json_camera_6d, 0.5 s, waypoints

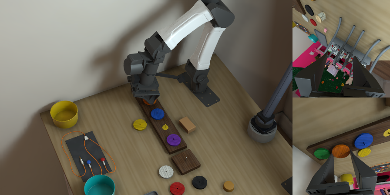R 14 -1 1837, -25 69 68, 27 72 -63, 49. L 352 369 1387, -71 44 55, 38 89 -23, 75. Camera 1433, 0 -66 -75
{"right": {"position": [0.014, -0.001, 1.837], "rotation": [0.929, -0.029, 0.369, 0.275, 0.722, -0.635], "gripper": 0.049}, "left": {"position": [0.352, 0.369, 1.387], "rotation": [0.597, -0.046, 0.801, 0.381, 0.895, -0.233], "gripper": 0.075}}

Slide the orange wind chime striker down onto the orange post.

{"right": {"position": [0.014, 0.002, 1.840], "rotation": [0.929, -0.031, 0.370, 0.276, 0.722, -0.634], "gripper": 0.039}, "left": {"position": [0.352, 0.369, 1.387], "rotation": [0.597, -0.046, 0.801, 0.381, 0.895, -0.233], "gripper": 0.075}}
